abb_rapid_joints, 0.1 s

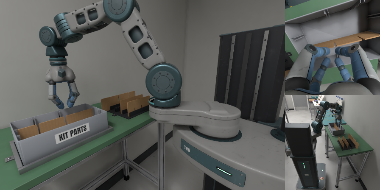R joints 48 -1 23 88 0 69 -2, 452 -430 140, 0 0 -100, 70 -72 1, 25, tips 0 -22 157, 23 0 157, 0 22 158, -22 0 157. Torso joints 581. Base. Camera 491 216 307, -54 -80 -24, -82 56 -3
MoveAbsJ [48.1,-0.6,22.7,88.2,-0.2,68.8,-1.7], vmax, fine, tool0;
g_MoveTo 24.9;
Set_thumb [0.0,-21.9,157.3];
Set_index [22.8,0.0,157.0];
Set_middle [0.0,22.0,157.7];
Set_ring [-21.6,0.0,157.2];
Set_torso [580.5];
Set_base [0.0,0.0,0.0];

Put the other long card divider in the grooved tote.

MoveAbsJ [49.1,5.4,20.8,90.9,-0.2,68.2,14.1], vmax, fine, tool0;
Set_thumb [0.0,-22.2,157.5];
Set_index [22.9,0.0,157.0];
Set_middle [0.0,21.8,157.7];
Set_ring [-21.8,0.0,157.4];
Set_base [0.1,0.0,0.0];
